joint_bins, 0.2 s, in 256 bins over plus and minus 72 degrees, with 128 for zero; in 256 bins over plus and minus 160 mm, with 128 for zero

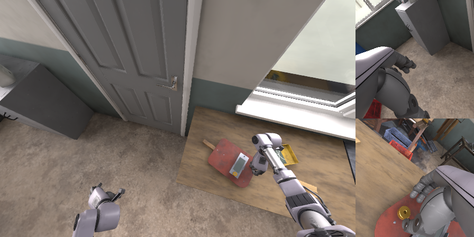R joints -6 35 75 49 -107 -160, 210 -509 73, 0 -1 -100, -88 48 0, 41, tips 15 19 124, 23 75 125, 5 74 125, -11 40 66, -27 38 60. L joints -32 26 130 164 75 -107, 294 325 179, 13 2 -99, -61 -79 -9, 96, tips 15 12 123, 26 -105 124, 5 -106 125, -16 -106 122, -40 -102 103. Torso joints 659. Base. Head -15 63. Camera 221 -16 953, 44 -12 -89, -26 -97 0

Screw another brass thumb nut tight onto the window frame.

131 126 122 124 130 124 108 128 128 128 128 128 128 128 128 128 128 128 128 128 128 128 128 128 128 128 128 128 255 128 128 128 128 128 128 128 128 128 128 128 128 128 128 128 128 128 128 128 128 128
